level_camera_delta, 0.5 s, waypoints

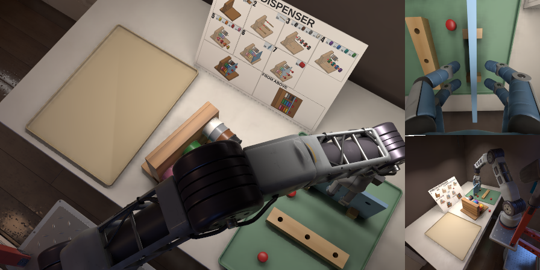R 336 994 270, 0 100 0, 56 0 83, 42, tips 19 -29 146, 18 30 147, -18 30 146, -18 -30 146. Base. Camera 1124, -1 93 37, 100 1 0

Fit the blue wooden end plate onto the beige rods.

R502507499500500500482t500510500i500491500m500492500r500509500 B500500500
